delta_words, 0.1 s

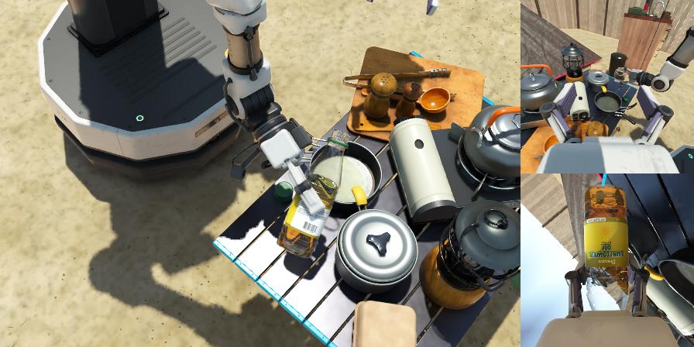R 130 861 438, 55 35 -76, 26 79 55, 57. L 270 703 744, -17 7 -98, -98 -10 17, 96. Camera 1395, 3 87 50, 100 -4 0

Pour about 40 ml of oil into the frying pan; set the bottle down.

R right 8 down 5 near 3 tipnear 8 cw 1 tipleft 3 close 4 L right 0 tipaway 0
